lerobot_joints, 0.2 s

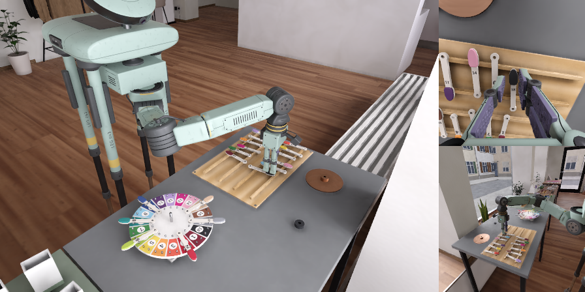R joints 30 103 -79 96 -76 99 53, 708 173 47, 0 0 -100, 26 -96 0, 24. Torso joints 550. Base. Camera 1204 -535 690, -61 57 -55, 68 73 -1
{"j1.pos": 29.7, "j2.pos": 102.6, "j3.pos": -79.2, "j4.pos": 96.0, "j5.pos": -76.2, "j6.pos": 99.3, "j7.pos": 53.4, "grip.pos": 20, "t1.pos": 550.4, "forward.pos": 0.0, "left.pos": 0.0, "turn_left.pos": 0.0}

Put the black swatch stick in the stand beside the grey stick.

{"j1.pos": 29.9, "j2.pos": 102.5, "j3.pos": -79.3, "j4.pos": 96.1, "j5.pos": -76.2, "j6.pos": 99.2, "j7.pos": 53.4, "grip.pos": 20, "t1.pos": 550.4, "forward.pos": -0.1, "left.pos": 0.0, "turn_left.pos": 0.0}
